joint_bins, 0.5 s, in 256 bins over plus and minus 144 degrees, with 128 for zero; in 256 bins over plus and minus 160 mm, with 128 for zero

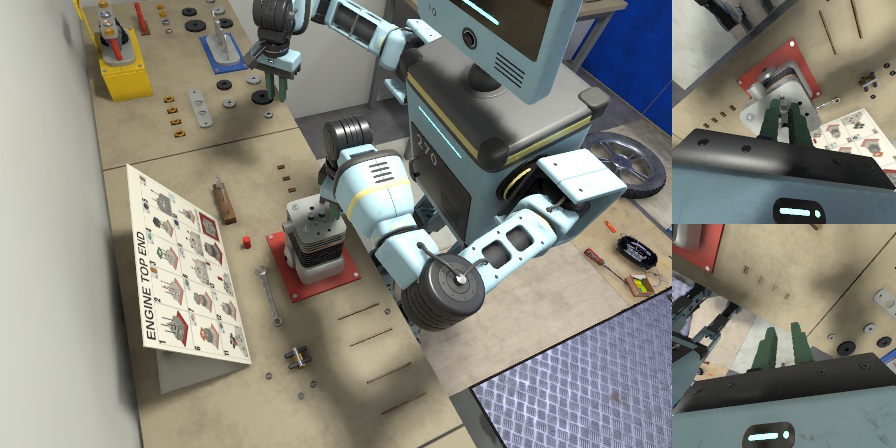R joints 119 66 -77 116 -76 107 8, 397 -328 282, 0 0 -100, 71 -71 -1, 21. L joints 114 20 -80 110 -81 99 45, 384 35 237, 0 0 -100, 72 69 0, 14. Torso joints 468. Base. Camera 653 502 920, -30 -51 -81, -91 40 8

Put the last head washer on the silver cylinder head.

128 128 128 128 128 128 128 49 127 128 127 128 127 127 129 0 128 128 128 128
